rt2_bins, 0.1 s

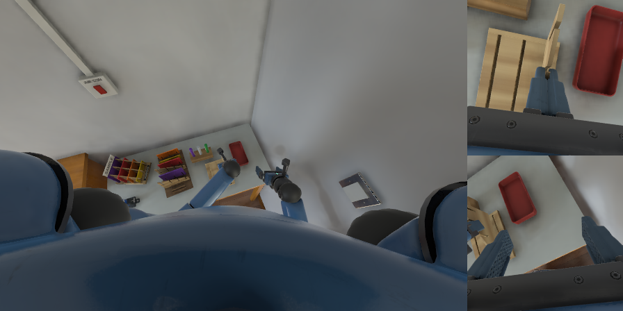R 377 -144 203, 66 19 -73, 10 -98 -16, 94. L 435 76 102, 46 21 -87, 42 -91 0, 4. Base. Camera 92 4 924, 44 3 -90, 7 -100 0

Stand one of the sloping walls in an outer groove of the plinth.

0 128 128 128 128 128 128 0 128 127 127 129 128 127 255 128 128 128
